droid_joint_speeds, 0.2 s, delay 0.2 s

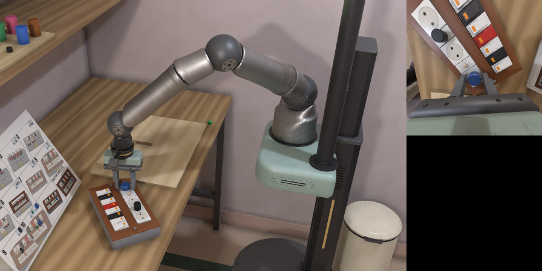R joints -53 53 -28 87 30 48 93, 525 330 61, 0 0 -100, 98 19 0, 38. Torso joints 528. Base. Camera 23 1431 996, 19 -83 -53, -97 -24 2

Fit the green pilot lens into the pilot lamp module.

[0.00, -0.19, -0.05, 0.14, -0.06, 0.05, -0.04, 0.65, 0.001, 0.000, 0.000, 0.00]
